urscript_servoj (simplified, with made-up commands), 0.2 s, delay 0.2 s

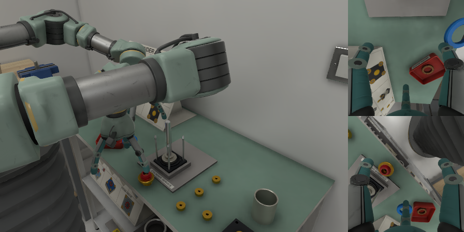R joints 93 18 -110 119 -119 88 148, 367 -51 90, -5 -5 -100, -29 96 -4, 142, tips 0 -82 147, 71 41 147, -71 41 147. L joints 92 19 -108 87 -117 87 -110, 545 86 92, 6 3 -100, -89 -45 -7, 142, tips 0 82 147, 71 -41 146, -71 -41 147. Torso joints 385. Base. Camera 81 -571 566, 60 63 -50, 71 -70 -3
right: servoj([1.6283, 0.3117, -1.9265, 2.0753, -2.0833, 1.5368, 2.5884])
right: rq_move(0)
right: set_thumb([0.000, -0.082, 0.147])
right: set_index([0.071, 0.041, 0.147])
right: set_middle([-0.071, 0.041, 0.147])
left: servoj([1.6032, 0.3383, -1.8843, 1.5210, -2.0438, 1.5185, -1.9253])
left: rq_move(0)
left: set_thumb([0.000, 0.082, 0.147])
left: set_index([0.071, -0.041, 0.146])
left: set_middle([-0.071, -0.041, 0.147])
set_torso([0.385])
set_base([0.000, 0.000, 0.0000])

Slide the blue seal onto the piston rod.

right: servoj([1.7794, 0.4214, -1.9388, 2.0600, -1.9534, 1.5389, 2.1774])
right: set_middle([-0.081, 0.046, 0.141])
left: servoj([1.6679, 0.3426, -1.8193, 1.5464, -2.0340, 1.6547, -1.7356])
left: set_thumb([0.000, 0.088, 0.144])
set_torso([0.384])
set_base([0.000, 0.000, 0.0002])
